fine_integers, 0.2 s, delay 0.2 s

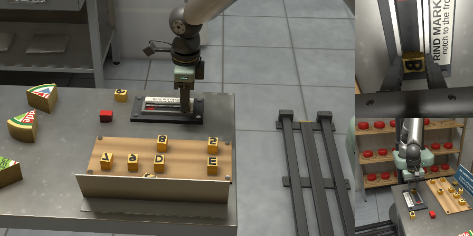R 537 -94 899, 1 0 -100, 0 -100 0, 29. Camera 470 1041 1683, 6 -80 -59, -100 -7 -1
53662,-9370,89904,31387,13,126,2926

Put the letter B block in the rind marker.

53567,-9339,89904,31387,14,126,5284
